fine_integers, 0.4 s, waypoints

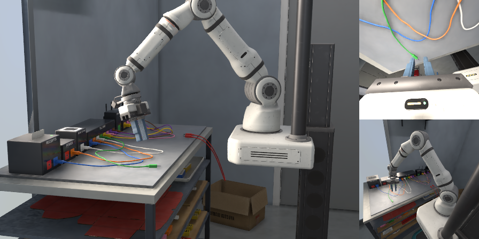R 458 288 105, -31 13 -94, -37 -93 -1, 23. Base. Camera -19 1758 434, 22 -96 -17, -97 -23 0
45781,28754,10471,-29695,5703,5188,2282,0,0,0

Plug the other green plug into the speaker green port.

41421,33613,8850,-31024,-1848,5429,2282,0,-1,1
